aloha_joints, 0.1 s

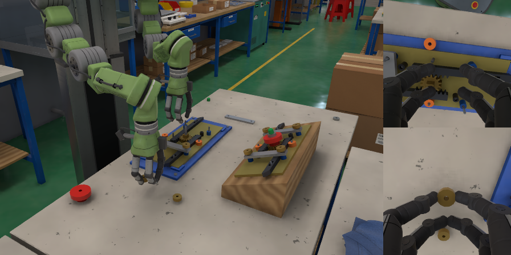R joints 0 25 39 32 140 118 19, 630 -200 48, 1 0 -100, -51 86 0, 18, tips 18 -18 146, 18 17 146, -18 6 142, -18 -6 142. L joints -21 -27 79 58 55 -141 11, 435 60 90, 0 0 -100, -43 90 0, 32, tips 19 24 147, 18 -24 146, -18 -24 146, -18 24 146. Torso joints 711. Base. Camera 1292 -614 598, -68 58 -45, 65 76 0
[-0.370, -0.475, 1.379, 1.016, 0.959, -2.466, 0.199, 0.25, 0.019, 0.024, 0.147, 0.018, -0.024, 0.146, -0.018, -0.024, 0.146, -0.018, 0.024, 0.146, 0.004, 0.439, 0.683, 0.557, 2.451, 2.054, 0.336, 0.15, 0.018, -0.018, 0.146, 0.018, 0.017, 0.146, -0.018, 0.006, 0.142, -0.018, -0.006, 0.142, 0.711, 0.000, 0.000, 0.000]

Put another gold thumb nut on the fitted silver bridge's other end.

[-0.221, -0.473, 1.428, 0.974, 0.981, -2.499, 0.220, 0.26, 0.019, 0.025, 0.147, 0.018, -0.025, 0.146, -0.018, -0.025, 0.146, -0.018, 0.025, 0.146, -0.091, 0.210, 0.895, 0.659, 2.361, 2.203, 0.251, 0.03, 0.018, -0.006, 0.142, 0.018, 0.001, 0.140, -0.018, 0.001, 0.140, -0.018, -0.001, 0.140, 0.711, 0.000, 0.000, 0.000]
